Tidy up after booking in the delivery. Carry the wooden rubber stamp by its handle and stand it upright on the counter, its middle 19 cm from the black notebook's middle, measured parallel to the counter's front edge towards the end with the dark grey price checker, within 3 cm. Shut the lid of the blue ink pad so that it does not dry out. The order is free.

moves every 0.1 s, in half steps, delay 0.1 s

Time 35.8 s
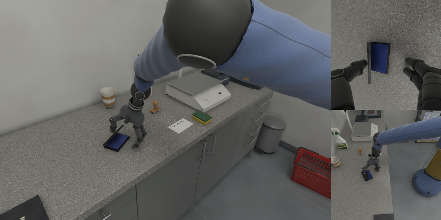C532 R460645427471595512588532465099t500439677i515560678m485560678e514510324

R530514488489500473500
R523510490490500474500
R518508494490500477500
R512504494493500484500
R507502495496500489500
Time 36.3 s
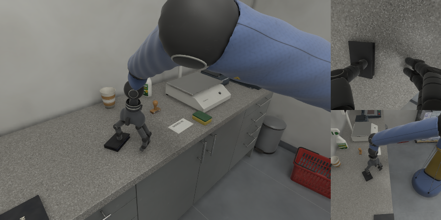C532 R467649424493600503593507464099t500439677i515560678m485560678e513512331

R504502495496500492500e495506529
R503502497496500492500
R503500500
hold
hold
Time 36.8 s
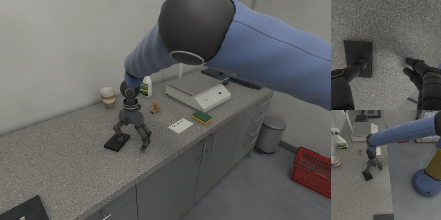C532 R468649424498600501593502464099t500438676i515560678m485560678e512512334

R504478501t500511500i500491500m500491500
R508450509t500514500i500488500m500488500
R519422533502498501500i500488500m500488500
R530410558506494505500t500508500i500488500m500488500
R543416584510490510500t500506500i500494500m500494500e512464530
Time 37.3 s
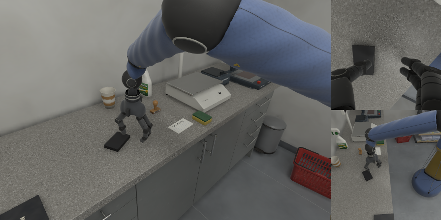C532 R471635431496600503594504466073t500452676i515547678m485547678e515504335

R550432597513488513500t500503500i500497500m500497500e508474538
R556450609516486515500t500502500i500497500m500497500e503488544
R555462614518484519500t500505500i500495500m500495500e499496548
R556472615519482521500e498502560
R558480616521482519500t500501500i500499500m500499500e496506572
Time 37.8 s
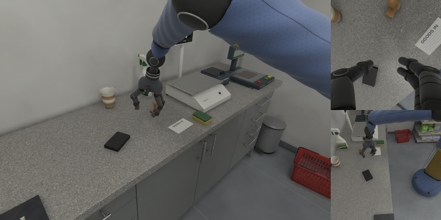C532 R485623460480597514595523481060t500458677i515541678m485541678e517499346

R558490616519484518500t500505499i500496499m500495499e498512586
R552496614516484518500t500501500i500499500m500499500e499514597
R545506603514488514500t500505499i500496499m500496499e502520599
R537512591511492512500t500500501i500500501m500500501e503522592
R523522570507496508500e501530578
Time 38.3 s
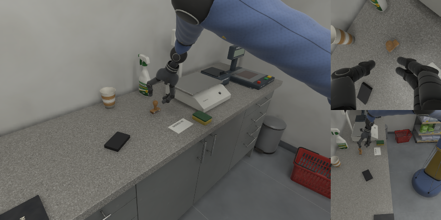C532 R496623487466591523593536496054t500461676i515538678m485538678e518500365

R513524551505498504500e498532560
R506516525t500499500
hold
hold
R503496497
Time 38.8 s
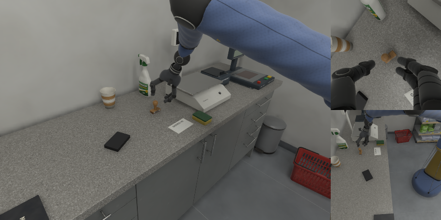C532 R498628497463590524592538499056t500460677i515539679m485538679e518504377

R500500500t500505500i500495500m500495500
R492516507i500494500m500494500
R484532513t500505500
R479542516i500498499m500498499
R477542515t500506499i500495499m500495499
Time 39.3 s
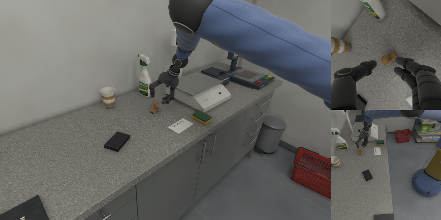C532 R496633499463590524592538499046t500465677i515534679m485533679e517508379

R484534510t500502499i500497499m500497499
R489524507t500506498i500495499m500495499
R496508502t500499500i500500501m500501500
R500500500t500499501i500501501
hold
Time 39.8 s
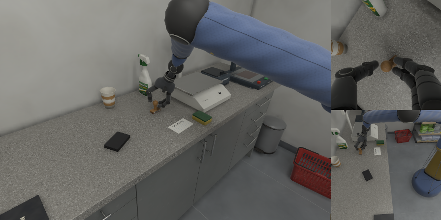C532 R492640502463590524592538499038t500469676i515530678m485529677e516515382

Ri500501500
hold
R503496497
hold
R504494495
hold
R503494497
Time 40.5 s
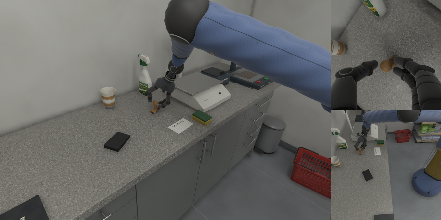C532 R492640502463590524592538499041t500467677i515531678m485531678e515515382

hold
R501496498
Rt500505500i500495500m500496501
R501498496
R501498496t500505500i500495500m500496500
R500498497t500505500i500495500m500494500
R500500497t500505500i500495500m500494500
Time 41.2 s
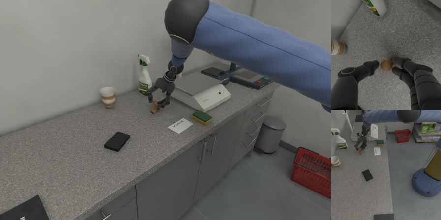C532 R492640501463590524592538499032t500472677i515527678m485527678e515515382

Rt500505500i500495500
R501498496t500505500i500495500m500494500
Rt500501500i500495500m500499500
Rt500501500i500499500m500498500
Rt500505498i500497498m500496498
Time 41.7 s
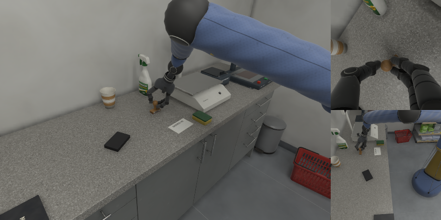C532 R491641501463590524592538499023t500476677i515521679m485522679e515515382

Rt500510496i500494497m500492497
R499488492
R493470477t500509497e503484490
R482454452
R471448425500498500500
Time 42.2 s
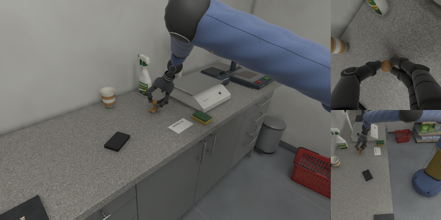C532 R490638498463590524592538499020t500478676i515520678m485521678e515513380

R459454405500492500500
R455462394500484500500e496482425
R451470391500476500500t500510497i500493498m500492497e498484432
R453476390500470500500t500511497i500492498m500491497e501486439
R452480387500464500500m500490497
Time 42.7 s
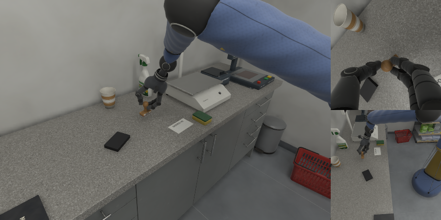C532 R478628472460589520592539512020t500478676i515520678m485521678e515505358

R452482387498462499500t500511496
R451484386497458500500i500491497
R451488386499456502500e502498466
R451492389499456502500e502498468
R451492386498454499500e500504472
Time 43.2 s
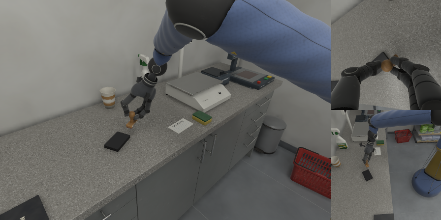C532 R464625442455589504581538544020t500479676i515521678m485522678e515503341

R451494386498454499500e499508473
R451498386499454502500e499506479
R450500387499454502500e508484496
R451500389499456502500e507484498
R451500389499458502500e500504487
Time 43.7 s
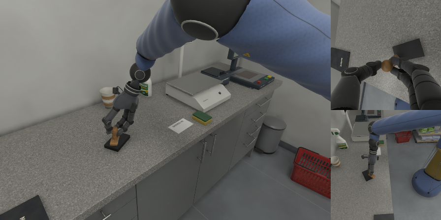C532 R450625412458590486556538573020t500479676i515521678m485522678e517501331

R451506386498460499500e493522477
R449508385498464499500e493526474
R450510387499468502500e500504490
R453512390499474502500e503498493
R458512399499482502500e498510483
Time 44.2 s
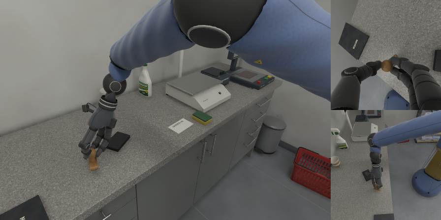C532 R434629379466590472528538588020t500479676i515521678m485522678e518501323

R463518409499488502500e494526472
R468520422e494528472
R475520436e495526478
R481518451
R491514467
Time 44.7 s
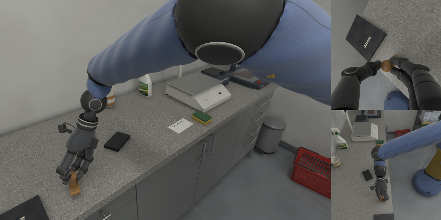C532 R426634361468590470523538589020t500479676i515521678m485522678e518505315

R497504485
hold
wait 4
R503498500
hold
hold
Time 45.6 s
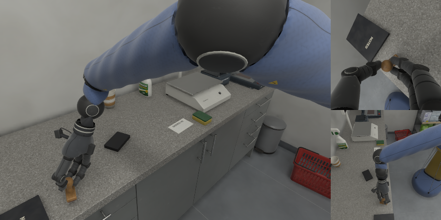C532 R425636358467589470523539589020t500479676i515521678m485522678e518507313

hold
R501506498
R501516498
R501520498
R501514498
R503510497
